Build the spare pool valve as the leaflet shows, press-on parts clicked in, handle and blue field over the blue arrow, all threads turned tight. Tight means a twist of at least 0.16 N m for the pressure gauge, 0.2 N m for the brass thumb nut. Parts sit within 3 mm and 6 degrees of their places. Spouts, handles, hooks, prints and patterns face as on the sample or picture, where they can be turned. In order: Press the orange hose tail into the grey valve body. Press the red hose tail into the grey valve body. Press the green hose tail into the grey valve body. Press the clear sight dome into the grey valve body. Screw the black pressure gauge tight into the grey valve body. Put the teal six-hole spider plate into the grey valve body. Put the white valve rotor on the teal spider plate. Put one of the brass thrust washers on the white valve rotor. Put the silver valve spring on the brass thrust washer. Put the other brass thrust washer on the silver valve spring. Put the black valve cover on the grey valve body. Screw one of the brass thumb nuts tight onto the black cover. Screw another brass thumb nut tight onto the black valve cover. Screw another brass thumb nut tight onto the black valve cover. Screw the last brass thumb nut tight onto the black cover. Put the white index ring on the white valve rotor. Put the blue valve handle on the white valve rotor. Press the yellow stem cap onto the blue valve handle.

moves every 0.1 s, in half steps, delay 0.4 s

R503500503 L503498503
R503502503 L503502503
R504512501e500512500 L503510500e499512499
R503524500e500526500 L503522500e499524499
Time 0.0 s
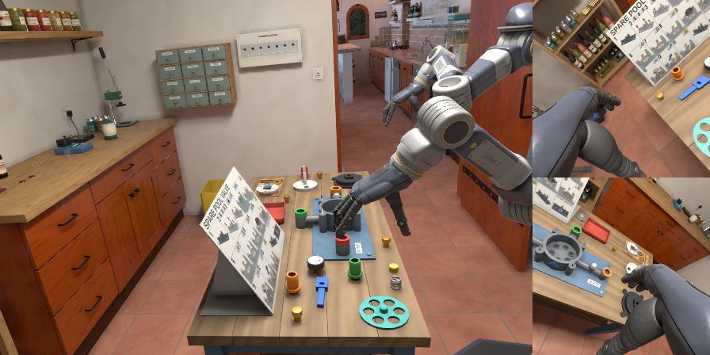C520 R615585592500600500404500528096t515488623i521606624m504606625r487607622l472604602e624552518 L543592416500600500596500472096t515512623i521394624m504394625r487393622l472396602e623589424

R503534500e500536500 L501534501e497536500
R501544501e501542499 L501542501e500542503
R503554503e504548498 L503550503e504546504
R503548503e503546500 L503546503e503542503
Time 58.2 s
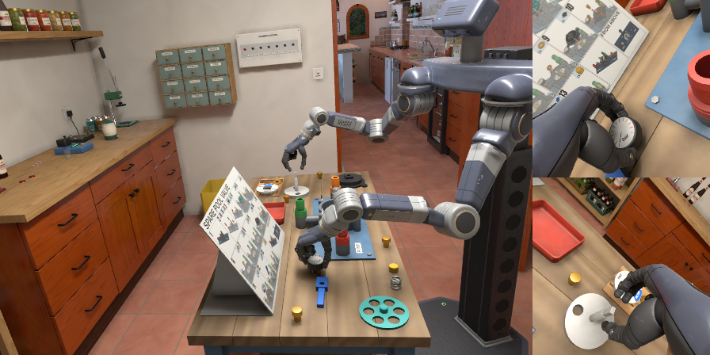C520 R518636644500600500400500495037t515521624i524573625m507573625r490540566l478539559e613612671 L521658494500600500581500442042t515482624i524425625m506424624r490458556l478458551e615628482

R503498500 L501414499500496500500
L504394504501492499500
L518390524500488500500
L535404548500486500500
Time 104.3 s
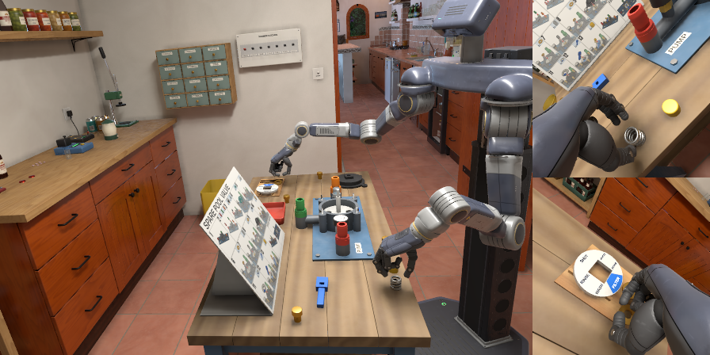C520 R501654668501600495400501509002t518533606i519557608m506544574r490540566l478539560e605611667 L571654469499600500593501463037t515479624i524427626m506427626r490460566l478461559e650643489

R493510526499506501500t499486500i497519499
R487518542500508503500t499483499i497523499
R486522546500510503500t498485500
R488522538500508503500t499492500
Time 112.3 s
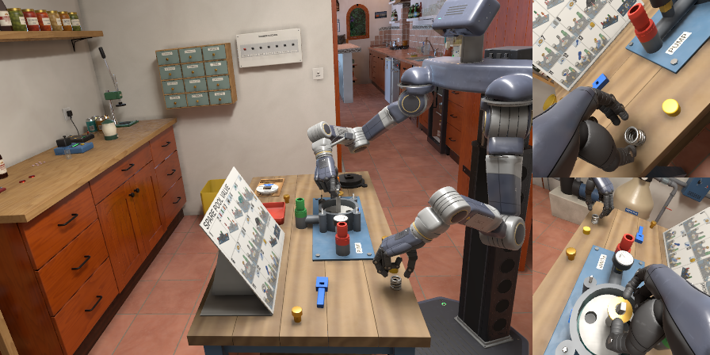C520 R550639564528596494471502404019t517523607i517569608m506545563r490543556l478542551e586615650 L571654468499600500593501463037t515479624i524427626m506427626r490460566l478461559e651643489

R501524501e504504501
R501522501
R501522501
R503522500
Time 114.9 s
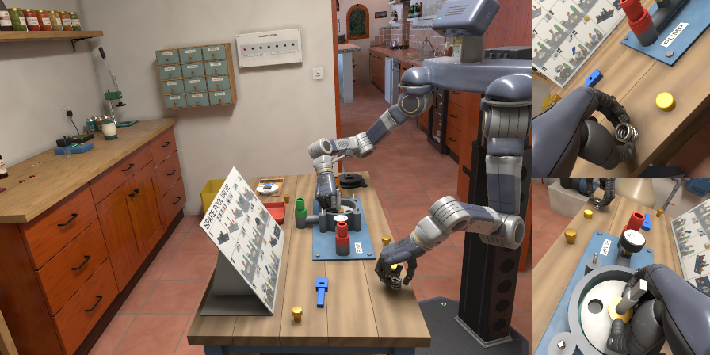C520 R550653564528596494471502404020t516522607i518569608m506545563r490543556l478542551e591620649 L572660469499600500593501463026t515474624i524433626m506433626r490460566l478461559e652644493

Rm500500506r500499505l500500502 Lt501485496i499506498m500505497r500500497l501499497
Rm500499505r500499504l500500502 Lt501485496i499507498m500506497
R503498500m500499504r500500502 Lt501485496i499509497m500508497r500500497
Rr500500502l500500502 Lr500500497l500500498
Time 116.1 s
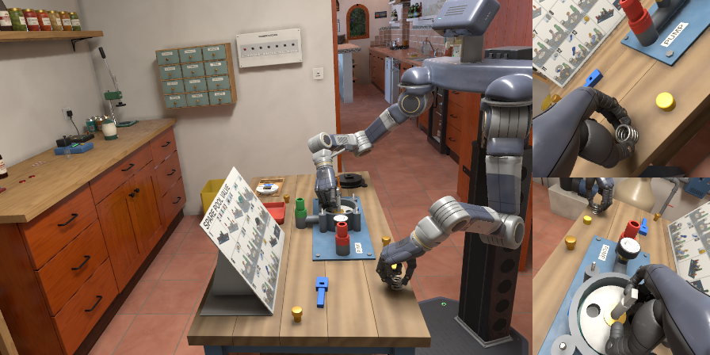C520 R550642564528596493471502404026t516518606i517575608m506543574r490540566l479540558e586615650 L572660469499600500593501463020t515473624i525437625m506437625r490460559l479459554e652644493

R444520605500546500500e556512539
R444526608500552500500e559514536 Lr500498499
R444526608500554500500e554514527
R442528607501554501500e546514520
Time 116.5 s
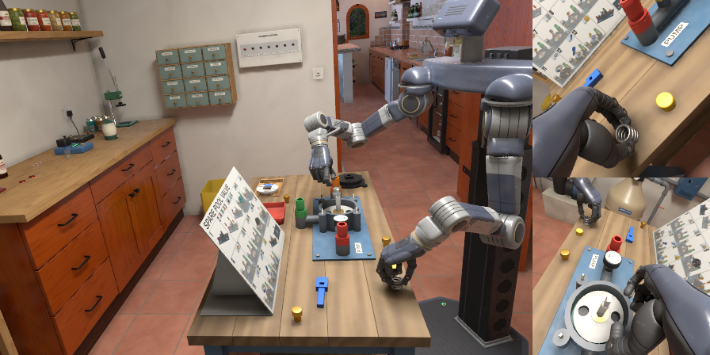C520 R543629574527596490462501408026t516518606i517575608m506543574r490540566l479540559e588611656 L572660469499600500593501463020t515473624i525437625m506437625r490459557l478458552e652644493

R441528605501554501500e539512513
R444526605500554500500e532510510
R444526605501554501500e523506507
R444526605501556501500e517504505
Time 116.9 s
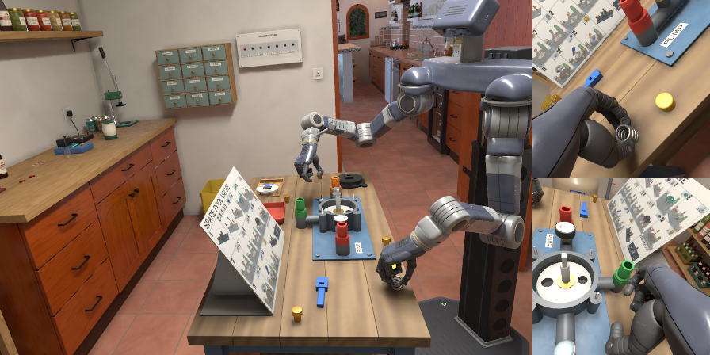C520 R530635598521596480429501430026t516518606i517575608m506543574r490540566l478540559e600614663 L572660469499600500593501463020t515473624i525437625m506437625r490457556l478458551e652644493

R445524604501556501500e509502502
R443524602501554501500e500498500
R443526602501554501500e492496500
R443526602501554501500e484492499
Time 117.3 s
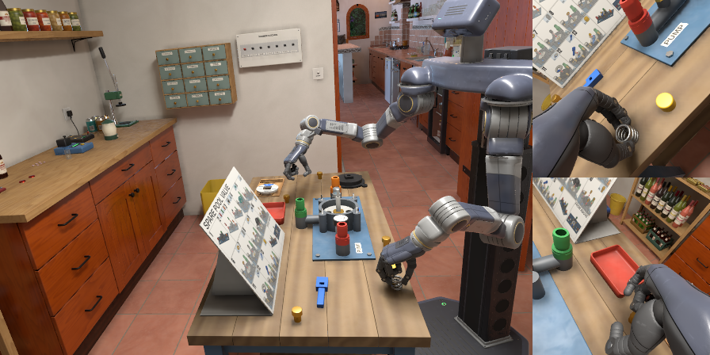C520 R516641621512596473406501465026t516518606i517575608m506543574r490540566l478540559e606616665 L572660469499600500593501463020t515473624i525437625m506437625r490457556l478458551e652644493

R442524601501554501500e476490497
R442524601500554503500e467484495
R443526600500550503500
R444530595501542501500
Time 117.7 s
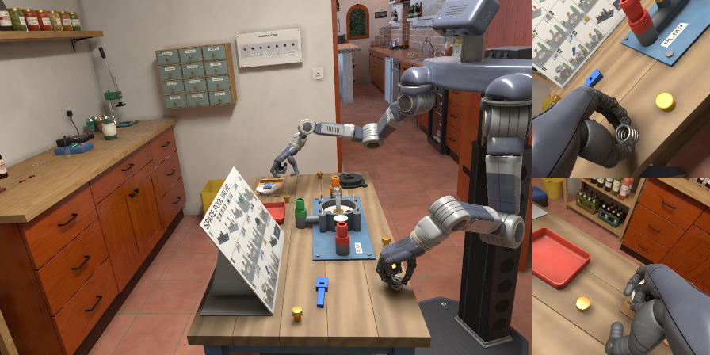C520 R503647644500596471400502506026t516518606i517575608m506543574r490540566l479540559e605615665 L572660469499600500593501463020t515473624i525437625m506437625r490457556l478458551e652644493

R456534573501528501500
R473536545501514501500
R486526522
R495510506
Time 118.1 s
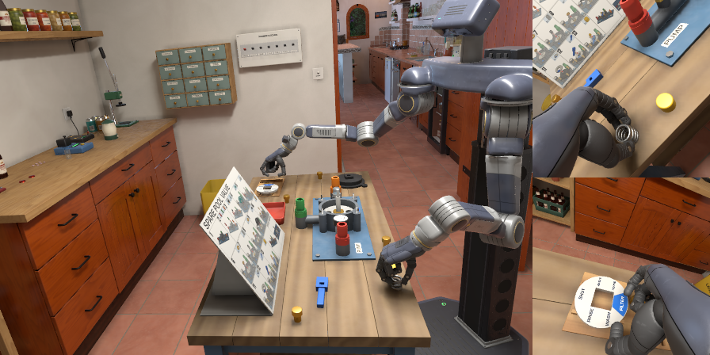C520 R490654667488595473410501543026t516518606i517575608m506543574r490540566l478540559e596611663 L572660469499600500593501463020t515473624i525437625m506437625r490457556l478458551e652644493

hold
hold
hold
Lt503485496m500506498
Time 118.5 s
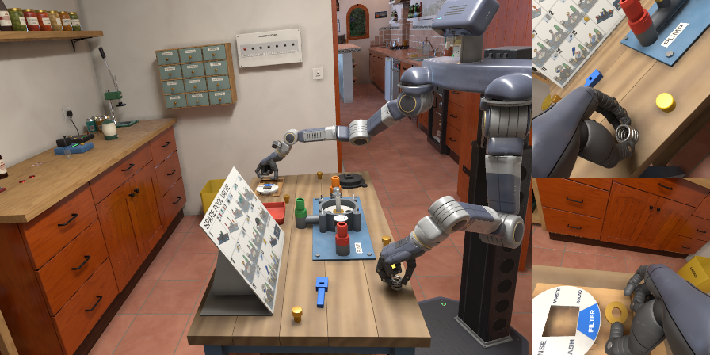C520 R484661677486596474414501552026t516518606i517575608m506543574r490540566l478540559e591609660 L572660469499600500593501463020t515473624i525437625m506437625r490457556l478458551e652644493

R501498496
R501496496
hold
hold
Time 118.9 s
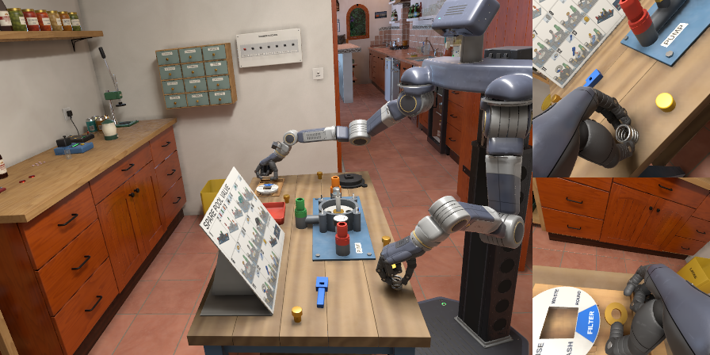C520 R484661677486596474414501552026t516518606i517575608m506543574r490540566l478540559e591609660 L572660469499600500593501463020t515473624i525437625m506437625r490457556l478458551e652644493

hold
L501476499
L500454506t501484496
L492446539500504500500
L483446576501508499500
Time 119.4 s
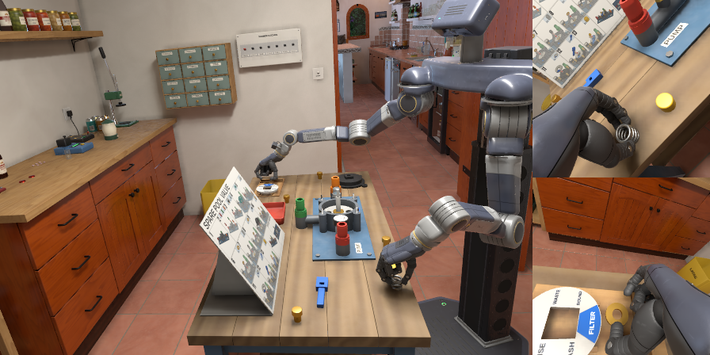C520 R484660676486596474414501552026t516518606i517575608m506543574r490540566l478540559e591609660 L572660469499600500593501463020t516473624i525437625m507437625r490457556l478458551e652644493

L479450599501512499500
L478456606500516500500
L476460608501520501500
R503498497 L476460608501520501500
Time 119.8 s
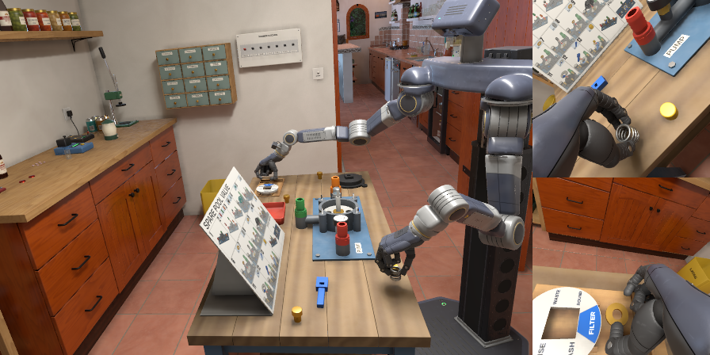C520 R484660676486596474414501552026t516518606i517575608m506543574r490540566l478540559e591609660 L570651475499600500592500461020t516472624i525437626m507437626r490457556l478458551e649643489

L476460608501518501500
L478460609500518500500e436476478
L478460609500520500500
L476460608501520501500
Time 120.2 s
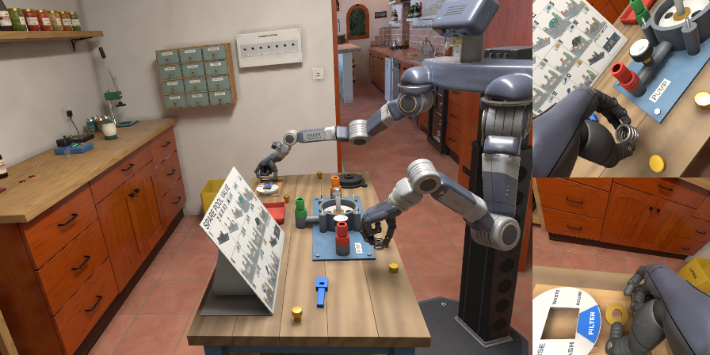C520 R484660676486596474414501552026t516518606i517575608m506543574r490540566l478540559e591609660 L564641498500600500586500450020t516472624i525437626m507437626r490457556l478458551e641641486

L476458608501518501500
L478458606501518501500
L478458606501520501500
L478460606501520501500
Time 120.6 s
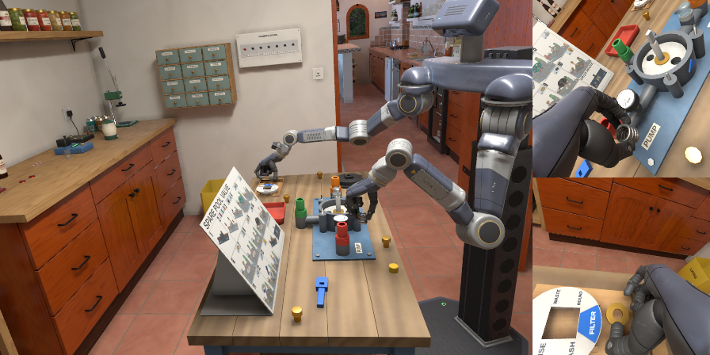C520 R484661676486596474414501552026t516518606i517575608m506543574r490540566l479540559e591609660 L559633523500600499578500438020t516472624i525437626m507437626r490457556l478458551e625634483

L477464603501516501500
L480474595503512500500
L488500562
L496524526501502501500
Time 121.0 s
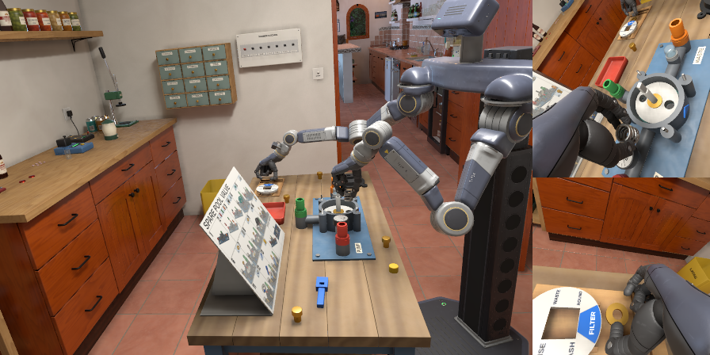C520 R484660676486596474414501552026t516518606i517575608m506543574r490540566l478540559e591609660 L553624547500600499568500427020t516472624i525437626m507437626r490457556l478458551e607624489

L502522504
hold
hold
hold
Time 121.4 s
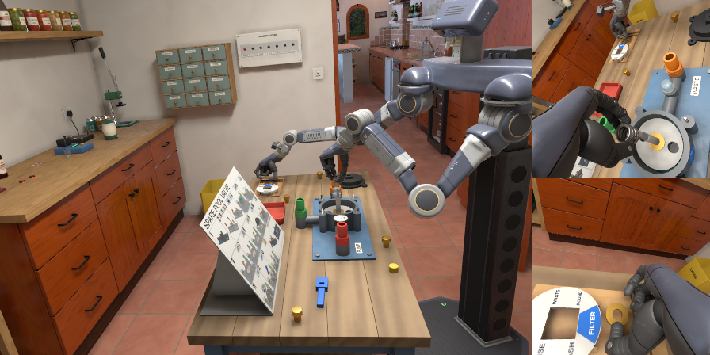C520 R484661676486596474414501552026t516518606i517575608m506543574r490540566l478540559e591609660 L549621564500600500563500422020t516472624i525437626m507437626r490457556l478458551e601620496

L501500499497500492500
L501504499495500485500
L501504499497500489500
L501506499
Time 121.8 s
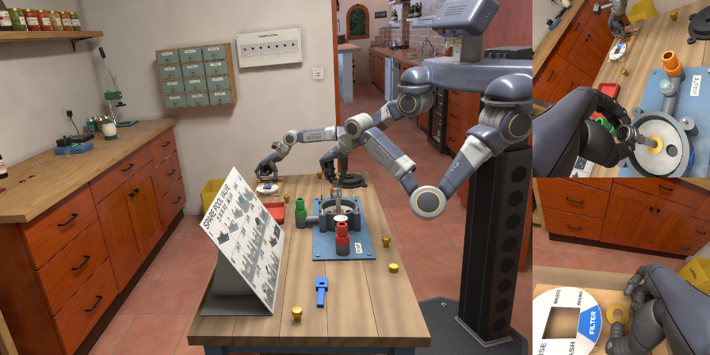C520 R484661676486596474414501552026t516518606i517575608m506543574r490540566l479540559e591609660 L549623564500600500562500422020t516472624i525437626m507437626r490457556l478458551e602621496

L503504497
L504506498
L503514500
L501524499
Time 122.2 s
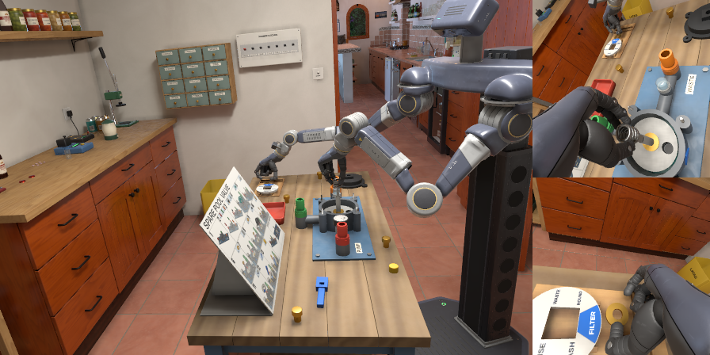C520 R484661676486596474414501552026t516518606i517575608m506543574r490540566l478540559e591609660 L549624564507600498562494422020t516472624i525437626m507437626r490457556l478458551e600619497

L503530497
L503532497e512512492
L504534498
L501534499
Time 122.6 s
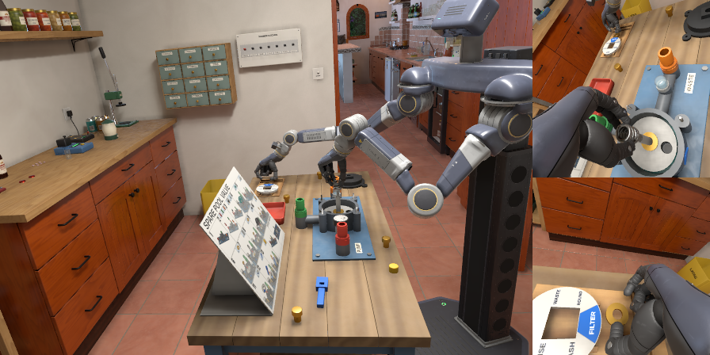C520 R484660676486596474414501552026t516518606i517575608m506543574r490540566l479540559e591609660 L549627565507600498562494422020t516472624i525437626m507437626r490457556l478458551e601620497

L501534499
L501532499
L503532497
L504532498
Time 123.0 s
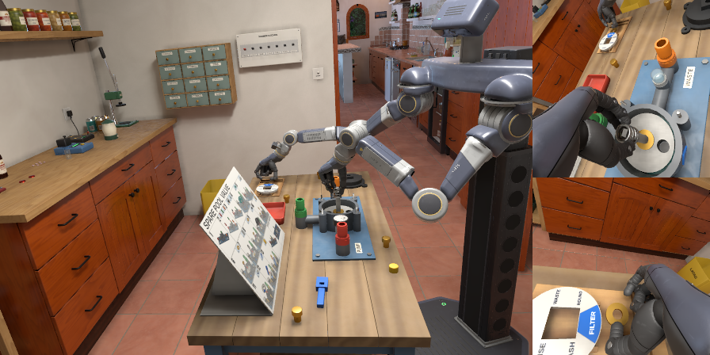C520 R484661676486596474414501552026t516518606i517575608m506543574r490540566l478540559e591609660 L549635564507600498562494422020t516472624i525437626m507437626r490457556l478458551e605624496

L504530498
L503524497
L501512499
hold
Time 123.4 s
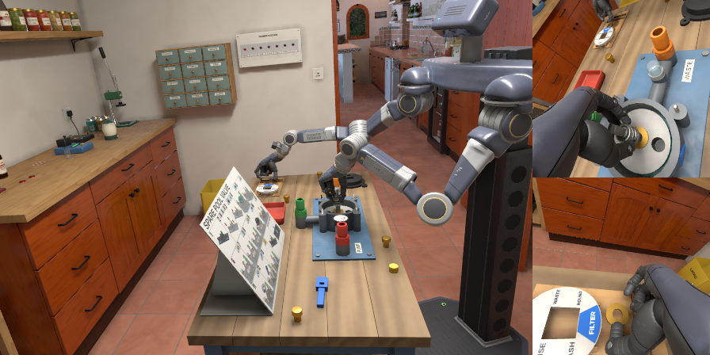C520 R484660676486596474414501552026t516518606i517575608m506543574r490540566l479540559e591609660 L549642564507600498562494422020t516472624i525437626m507437626r490457556l478458551e608627496

Lt500484496
hold
R501500499t500499500i499501500
R503510500501502501500
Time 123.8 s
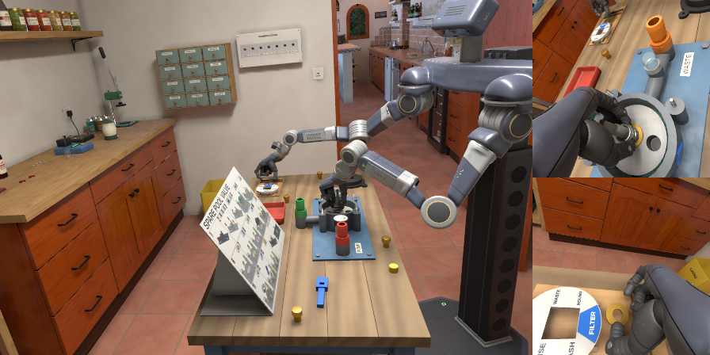C520 R484660676486596474414501552026t516518606i517575608m506543574r490540566l478540559e591609660 L549646564507600498562494422020t516472624i525437625m507437625r490457556l478458551e610628496

R504520501504502501500
R504524501
R503522500
R501512499
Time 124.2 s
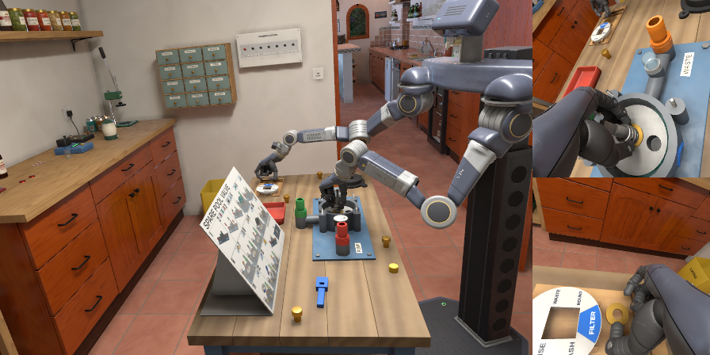C520 R484661676485596475414501552026t516518606i516575608m506543574r490540566l478540559e591610660 L549646564507600498562494422020t515473624i525437625m507437625r490457556l478458551e610628496

R503502497
hold
hold
Rt500504500i500496500 Lt502488497i498506499m500504499
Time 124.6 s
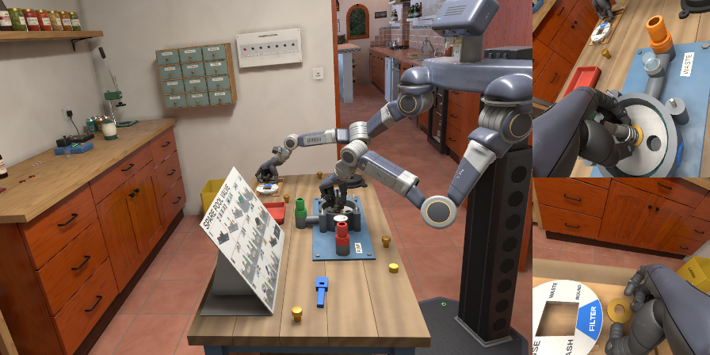C520 R484667677485596476415500552027t516518606i516576608m506543574r490540566l478540559e591611659 L549646564507600498562494422020t515473624i525437625m507437625r490457556l478458551e610628496

Ri501495500 Lt501496499i499502499m500502499
Rt501504500i501495500 Lt500501500i500499500m500499500
Rt501503500i501495500 Lt500502500i500498500m500498500
Ri500495500 Lt500503500i500497500m500496500
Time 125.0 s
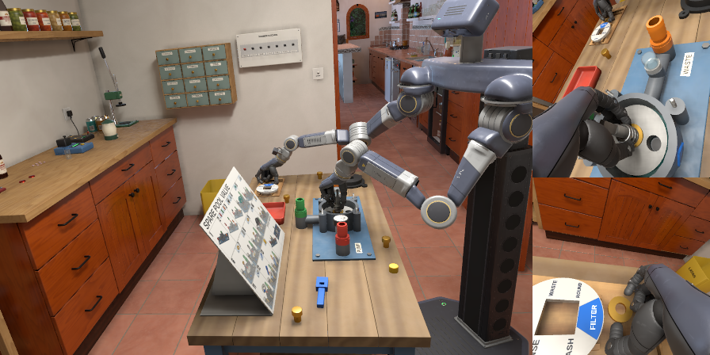C520 R484667677485596476415500552026t516518606i516575608m506543574r490540566l478540559e591611659 L549646564507600498562494422020t515473624i525437626m507437626r490457556l478458551e610628496

Ri500495500 Lt500504500i500496500m500496500
Rt500499500i500499500 Lt500506500i500492500m500492500r500502504l501502502
Rt500502499i501498499m500500499r500500499l500500499 Lt500503500l500501503
Rt500505498i501497498m500500497r500500497l500500497 Lr500502507l501502506
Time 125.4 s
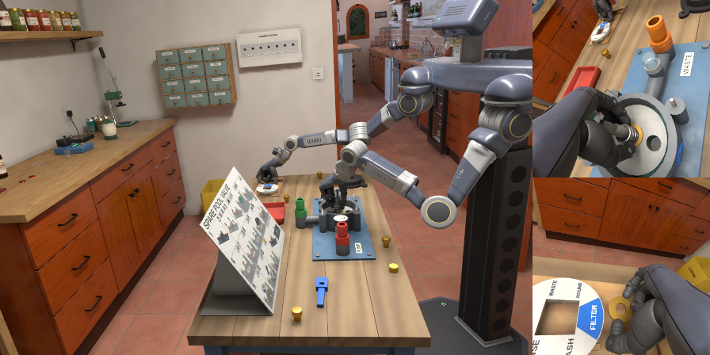C520 R484667677485596476415500552019t517523606i517569608m506543574r490540566l478540559e591611659 L549646564507600498562494422025t515475625i524435626m507435626r490457556l478458551e610628496

Rl501500497 Li499499500r500500504l500501504
Rt500505498i500494498m500500497r500500497 Lr500500503
Rt500504499m500500497r500500497l501501498 Lr500500502l500500502
Rm500500497l500500498 L504494498r500500502
